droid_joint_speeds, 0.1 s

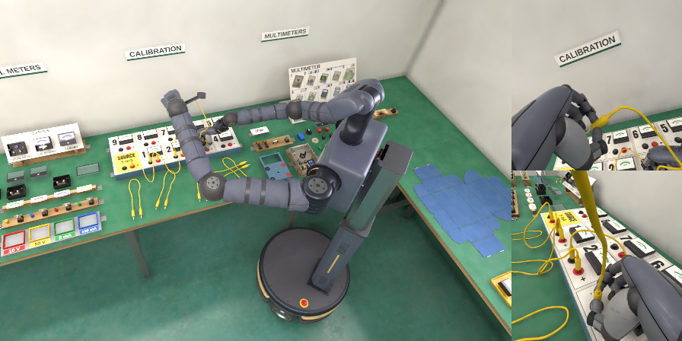R joints 60 16 -71 59 59 -34 47, 695 17 63, -2 53 -84, 100 9 4, 1, tips 17 35 107, 19 56 110, 7 45 63, -10 43 56, -22 42 51. L joints 89 31 -72 67 92 -49 10, 722 81 370, 13 -42 -90, -85 42 -32, 0, tips 18 -35 105, 19 -55 107, 7 -45 63, -10 -43 56, -22 -41 51. Torso joints 719. Base. Camera -13 917 1343, 25 -57 -78, -87 -49 8

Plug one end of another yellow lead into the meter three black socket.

[-0.01, -0.01, 0.00, -0.02, 0.01, 0.01, -0.02, 1.00, 0.000, 0.000, 0.000, 0.000, 0.000, 0.000, 0.000, 0.000, 0.000, 0.000, 0.000, 0.000, 0.000, 0.000, 0.000, 0.00, 0.00, 0.00, 0.00, 0.00, 0.00, 0.00, 1.00, 0.000, 0.000, 0.000, 0.000, 0.000, 0.000, 0.000, 0.000, 0.000, 0.000, 0.000, 0.000, 0.000, 0.000, 0.000, 0.000, 0.000, 0.000, 0.00]
